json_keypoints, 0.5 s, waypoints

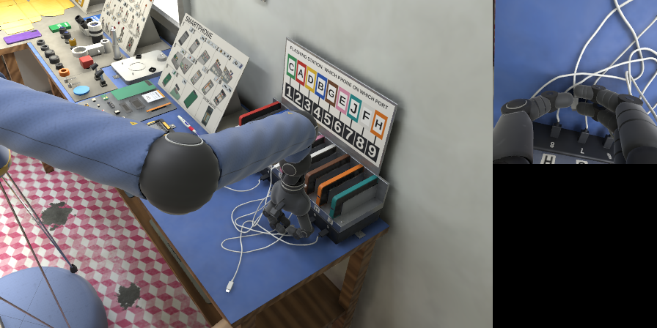R 712 -597 15, 2 3 -100, -22 98 2, 2, tips 0 -14 159, 15 8 161, -15 13 160. Base. Camera 107 -1206 1001, 45 60 -66, 81 -59 1
{"arm": {"points": [709.1, -600.7, 134.8, 714.1, -608.1, 14.6, 709.3, -586.7, 15.1], "thumb": [0.0, -13.9, 158.5], "index": [15.2, 7.6, 160.6], "middle": [-15.2, 13.5, 160.2]}, "base": [0.0, 0.0, 0.000]}

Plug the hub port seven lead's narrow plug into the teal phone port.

{"arm": {"points": [701.4, -630.0, 183.3, 705.5, -636.8, 63.2, 703.8, -616.9, 63.7], "thumb": [0.0, -8.8, 155.9], "index": [15.2, 3.6, 158.6], "middle": [-15.2, 8.6, 158.3]}}
